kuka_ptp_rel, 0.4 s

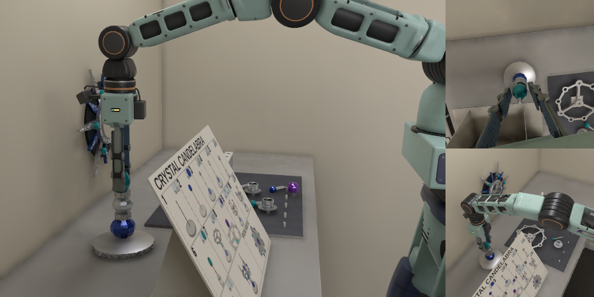R joints -17 67 -20 45 19 69 -7, 705 113 959, 1 0 -100, 16 -99 0, 46. Torso joints 445. Base. Camera 337 1082 1268, 15 -96 -23, -99 -16 2

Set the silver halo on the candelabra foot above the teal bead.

PTP_REL {A1 -1.84, A2 -9.53, A3 -0.30, A4 14.96, A5 -0.58, A6 -5.57, A7 -2.29}
GRIP(47.2)
